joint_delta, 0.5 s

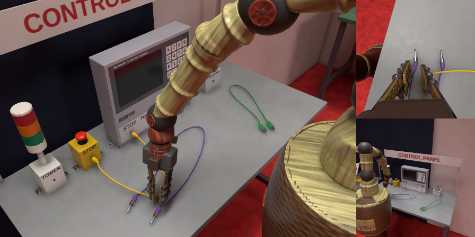R joints 6 7 97 46 24 32 -113, 512 7 928, 2 21 -98, 100 -7 0, 27. Torso joints 481. Base. Camera 222 555 1735, 28 -72 -63, -94 -35 -2

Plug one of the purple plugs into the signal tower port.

R497590476466523470476500 T502
